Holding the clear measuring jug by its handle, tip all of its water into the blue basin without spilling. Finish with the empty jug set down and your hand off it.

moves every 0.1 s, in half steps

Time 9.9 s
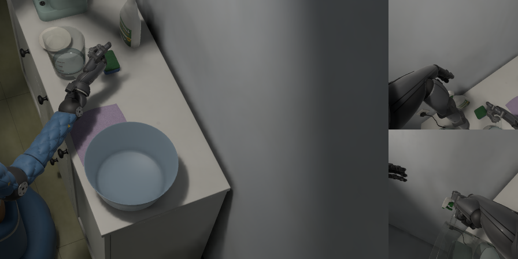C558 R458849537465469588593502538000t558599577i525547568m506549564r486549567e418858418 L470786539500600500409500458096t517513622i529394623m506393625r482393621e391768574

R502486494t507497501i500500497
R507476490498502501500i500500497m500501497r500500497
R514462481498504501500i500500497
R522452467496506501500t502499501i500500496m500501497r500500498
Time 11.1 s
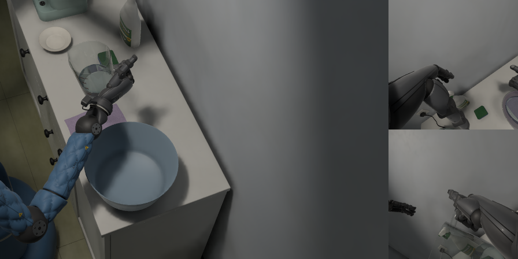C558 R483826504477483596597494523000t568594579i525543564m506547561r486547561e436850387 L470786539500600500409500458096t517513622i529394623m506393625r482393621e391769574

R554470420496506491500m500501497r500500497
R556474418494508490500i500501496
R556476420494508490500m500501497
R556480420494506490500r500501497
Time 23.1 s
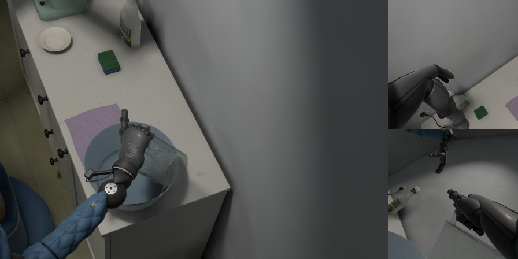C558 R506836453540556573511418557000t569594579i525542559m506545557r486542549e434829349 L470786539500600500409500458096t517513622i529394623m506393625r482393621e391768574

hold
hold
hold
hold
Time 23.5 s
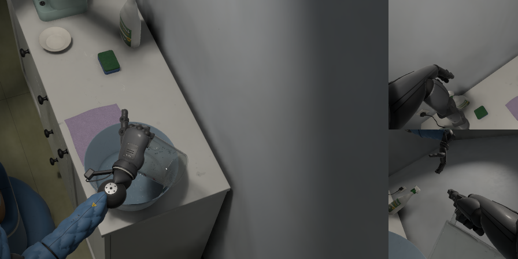C558 R506836453540556573511418557000t569594579i525542559m506545557r486542549e434829349 L470786539500600500409500458096t517513622i529394623m506393625r482393621e391768574

hold
hold
hold
hold
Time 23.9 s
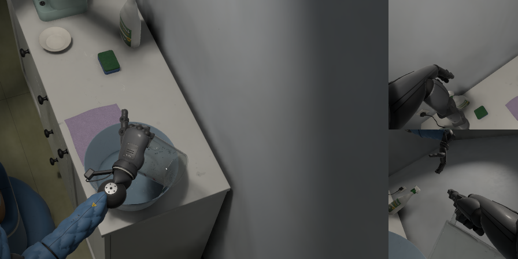C558 R506836453540556573511418557000t569594579i525542559m506545557r486542549e434829349 L470786539500600500409500458096t517513622i529394623m506393625r482393621e391768574

hold
hold
hold
hold
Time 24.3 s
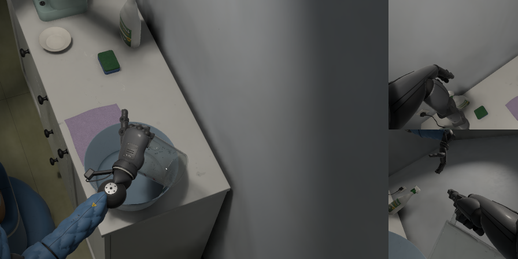C558 R506836453540556573511418557000t569594579i525542559m506545557r486542549e434829349 L470786539500600500409500458096t517513622i529394623m506393625r482393621e391768574

hold
hold
hold
hold
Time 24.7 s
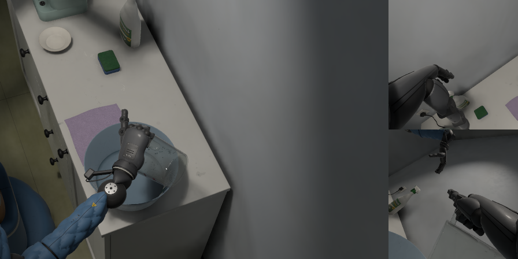C558 R506836453540556573511418557000t569594579i525542559m506545557r486542549e434829349 L470786539500600500409500458096t517513622i529394623m506393625r482393621e391768574

Re512484495
Re517474490
Re517474492
Re514476494
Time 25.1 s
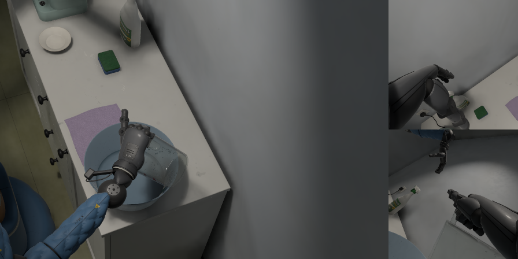C558 R506836453540556573511418557000t569594579i525542559m506545557r486542549e436825347 L470786539500600500409500458096t517513622i529394623m506393625r482393621e391769574

Re514478496
Re513478497
Re513478497
Re513478497
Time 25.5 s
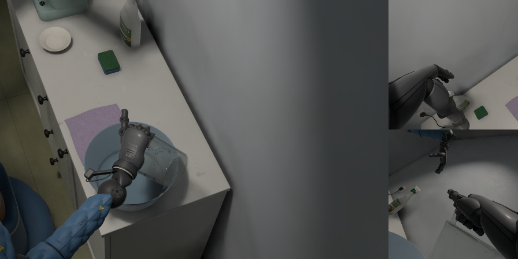C558 R506836453540556573511418557000t569594579i525542559m506545557r486542549e438821345 L470786539500600500409500458096t517513622i529394623m506393625r482393621e391768574

Re513480497
Re513480497
Re515478498
Re515476500
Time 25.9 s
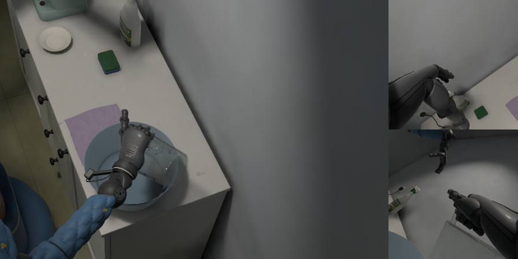C558 R506836453540556573511418557000t569594579i525542559m506545557r486542549e440816344 L470786539500600500409500458096t517513622i529394623m506393625r482393621e391769574

Re513478499
Re514478502
Re514478502
Re514476502
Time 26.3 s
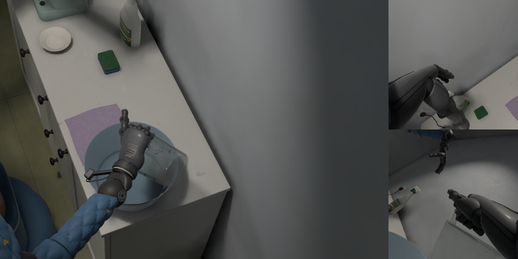C558 R506836453540556573511418557000t569594579i525542559m506545557r486542549e442811344 L470786539500600500409500458096t517513622i529394623m506393625r482393621e391768574

Re516476502
Re516474502
Re515474504
R498492501499498502500
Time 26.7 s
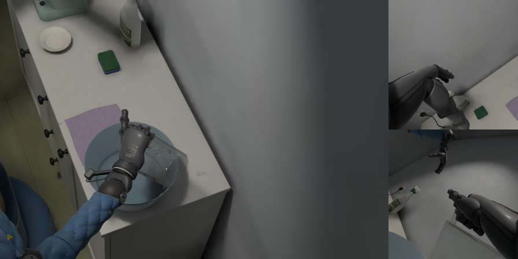C558 R506836453540556573511418556000t569594579i525542559m506545557r486542549e445806344 L470786539500600500409500458096t517513622i529394623m506393625r482393621e391768574

R502488499503498505500
R508482500507498510500
R513472504511498520500
R511466512516496525500
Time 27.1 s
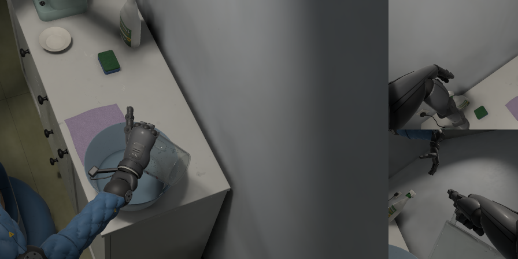C558 R508833453534555576518417552000t569594579i525542559m506545557r486542549e447804345 L470786539500600500409500458096t517513622i529394623m506393625r482393621e391768574

R506466523519496528500
R495468534519496528500
R486470544518496530500r500502498
R476472554518496530500
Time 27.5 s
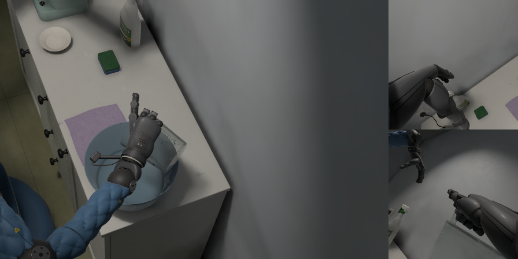C558 R507825462517548586538416539000t569594579i525542559m506545557r486542549e450805349 L470786539500600500409500458096t517513622i529394623m506393625r482393621e391768574

R470478560518496530500
R464484567518496530500m500502497
R459488572517496530500e508554544
R453492576517496530500e500566550
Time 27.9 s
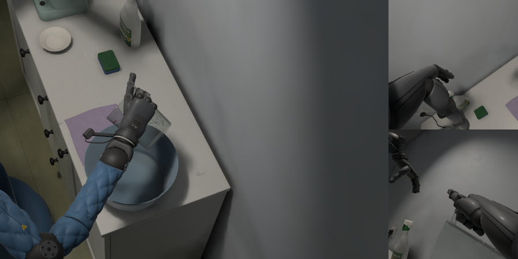C558 R499822477504538592556423529000t569594579i525542559m506545557r486542548e452814356 L470786539500600500409500458096t517513622i529394623m506393625r482393621e391768574

R450496579517498530500e491584562
R450500579517498530500e481592567
R452504576515498529500e494560565
R453508572515498527500e508526558
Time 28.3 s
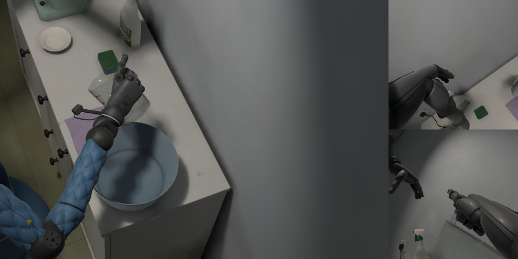C558 R489823495495526596572434522000t569594579i525542559m506545557r486542548e450831369 L470786539500600500409500458096t517513622i529394623m506393625r482393621e391769574

R452516574515498527500e509524563
R449524579514498531500e498538572
R448528581515498533500e486546579
R451532578516500532500
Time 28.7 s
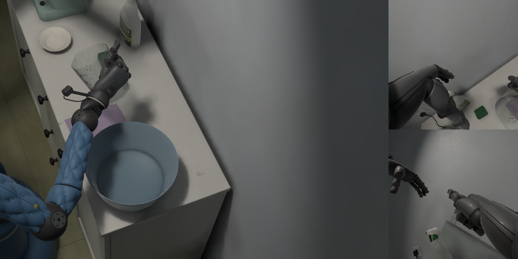C558 R478828512488511599586451516000t569594579i525542559m506545557r486542548e449838384 L470786539500600500409500458096t517513622i529394623m506393625r482393621e391768574

R455538572516500532500
R456542568516498532500
R460544561516500532500
R466548555516500532500e447536568
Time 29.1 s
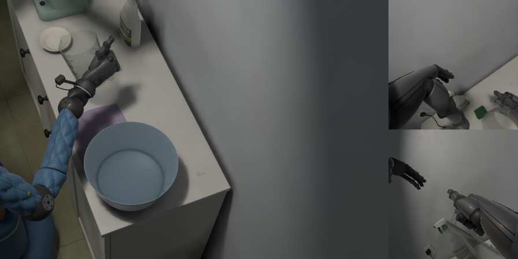C558 R469838527487496599595472511000t569594579i525542559m506545557r486542548e438850401 L470786539500600500409500458096t517513622i529394623m506393625r482393621e391768574

R472554548516500532500e464518561
R475558543516500532500e476508556
R482560534518500532500e481504553
R486562527516500532500e484500549
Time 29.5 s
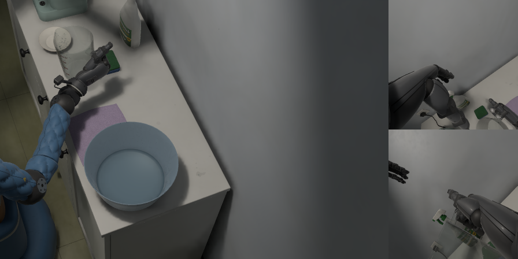C558 R465851537490480597599493509000t569594579i525542559m506545557r486542548e432853414 L470786539500600500409500458096t517513622i529394623m506393625r482393621e391769574

R489558518512500522500
R493554510507500512500
R496544505
R498532501
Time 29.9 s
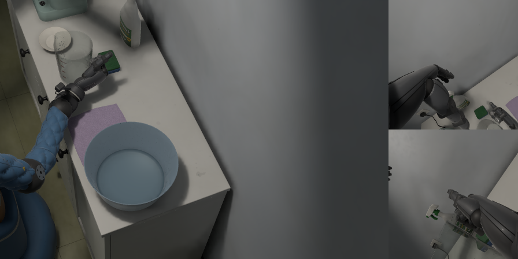C558 R463862539491474596600501509000t569594579i525542559m506545557r486542548e430852421 L470786539500600500409500458096t517513622i529394623m506393625r482393621e391768574

R498524499
R499520498
R499512498
R499506498
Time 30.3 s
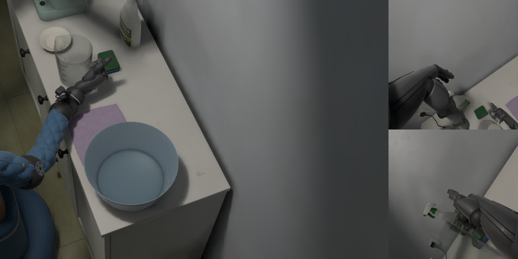C558 R463866539491474596600501509000t569594579i525542559m506545557r486542548e429852424 L470786539500600500409500458096t517513622i529394623m506393625r482393621e391768574

R499506498
hold
hold
R499496498
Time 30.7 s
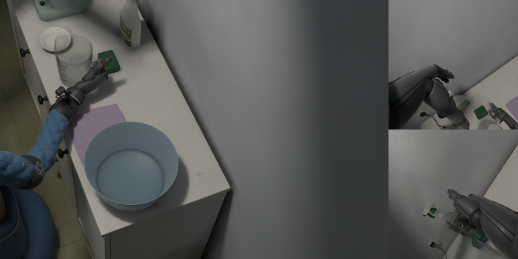C558 R463866539491474596600501509000t569594579i525542559m506545557r486542548e429852424 L470786539500600500409500458096t517513622i529394623m506393625r482393621e391768574

R499496498500500500500
hold
R499498498m500502497
R499496498
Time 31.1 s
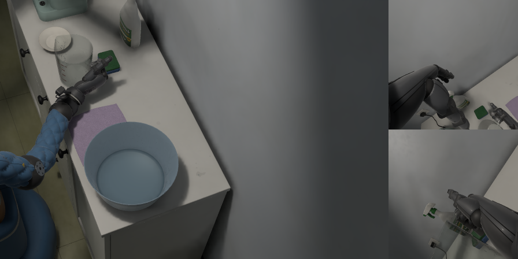C558 R463866539491474596600501509000t569594579i525542559m506545557r486542548e429852424 L470786539500600500409500458096t517513622i529394623m506393625r482393621e391768574

hold
hold
hold
hold
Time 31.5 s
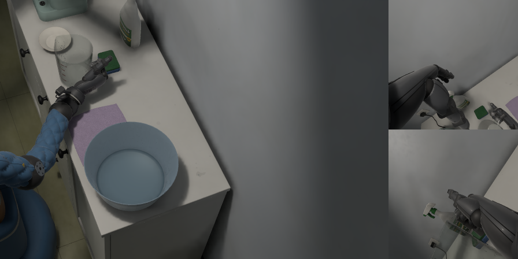C558 R463866539491474596600501509000t569594579i525542559m506545557r486542548e429852424 L470786539500600500409500458096t517513622i529394623m506393625r482393621e391768574

Ri500501500m500501500r500500501
Ri500505513m500501515r500499517
Ri501515529m500512531r500510538
Ri501518530m500517536r499515537
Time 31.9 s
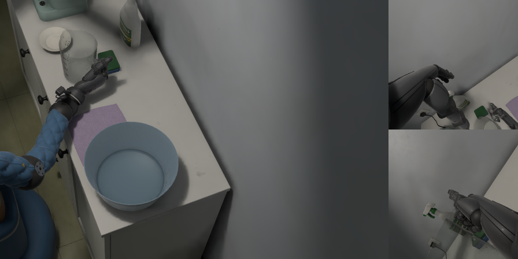C558 R463866539491474596600501509000t567595579i525548578m506548578r487542573e429852423 L470786539500600500409500458096t517513622i529394623m506393625r482393621e391768574

Ri501516522r499520528
Ri501514511r499513512
Ri501510506m500506505r500507506
Ri501509504m500504503
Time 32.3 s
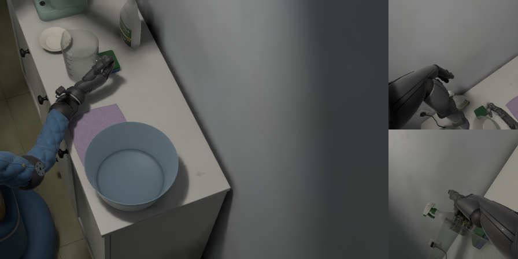C558 R463866539491474596600501509000t567595579i526566595m506563597r486559593e429852423 L470786539500600500409500458096t517513622i529394623m506393625r482393621e391768574

R501498496i501515508m500512510r499510507
R508502494i501515508m500516511r499515510
R520500489i501510505m500515509
R532490482i500505503m500513506r499511505
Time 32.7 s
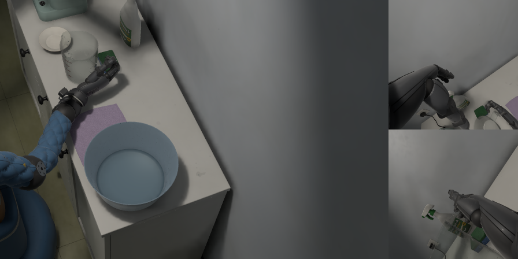C558 R467867538491474596600501509000t567595579i527580603m506579608r485574603e430851423 L470786539500600500409500458096t517513622i529394623m506393625r482393621e391768574

R540474476i500501502r499507503
R544458475
R540444478
R535434481r500500501
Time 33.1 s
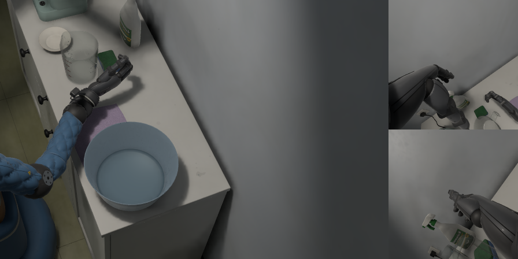C558 R476857533491474596600501509000t567595579i527581605m506584611r484579605e436850417 L470786539500600500409500458096t517513622i529394623m506393625r482393621e391768574

R525438484
R513452489e511496484
R505470495e508496494
Re504496501
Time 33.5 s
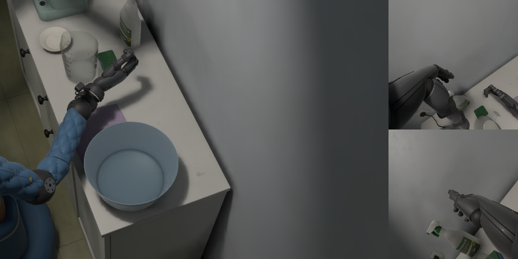C558 R479849531491475596600501509000t567595579i527581605m506585611r484579606e438849412 L470786539500600500409500458096t517513622i529394623m506393625r482393621e391769574

hold
hold
hold
hold
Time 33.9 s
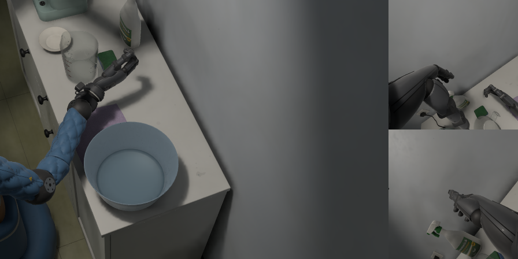C558 R479849531491474596600501509000t567595579i527581605m506585611r484579606e438849412 L470786539500600500409500458096t517513622i529394623m506393625r482393621e391768574

hold
R499496498
R499496496
hold
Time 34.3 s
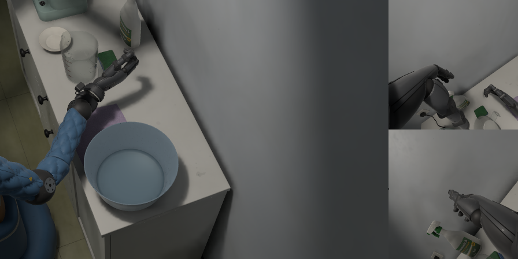C558 R479849531491474596600501509000t567595579i527581605m506585611r484579606e438849412 L470786539500600500409500458096t517513622i529394623m506393625r482393621e391768574

hold
hold
hold
hold
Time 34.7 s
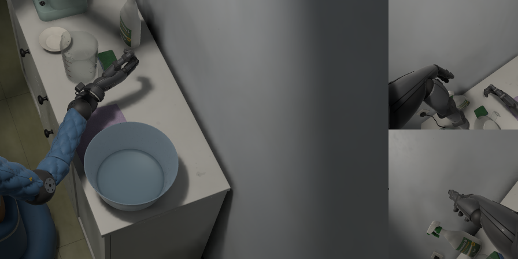C558 R479849531491474596600501509000t567595579i527581605m506585611r484579606e438849412 L470786539500600500409500458096t517513622i529394623m506393625r482393621e391768574

hold
hold
hold
hold
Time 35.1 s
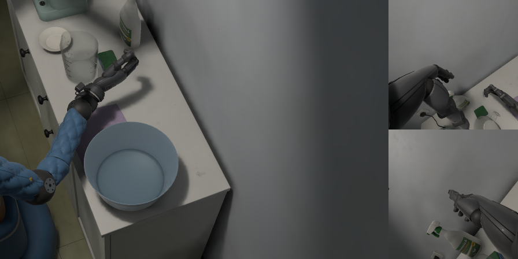C558 R479849531491474596600501509000t567595579i527581605m506585611r484579606e438849412 L470786539500600500409500458096t517513622i529394623m506393625r482393621e391768574

hold
hold
hold
hold
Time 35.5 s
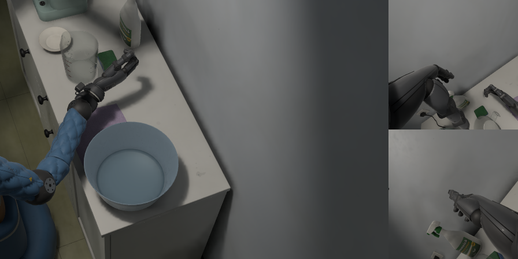C558 R479849531491474596600501509000t567595579i527581605m506585611r484579606e438849412 L470786539500600500409500458096t517513622i529394623m506393625r482393621e391768574

hold
hold
hold
hold
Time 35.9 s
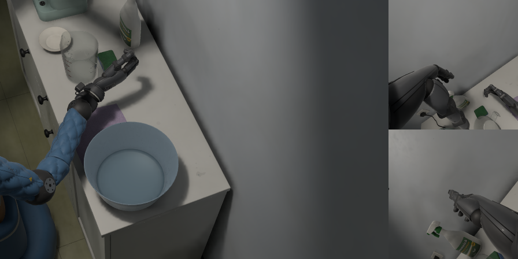C558 R479849531491474596600501509000t567595579i527581605m506585611r484579606e438849412 L470786539500600500409500458096t517513622i529394623m506393625r482393621e391768574

done
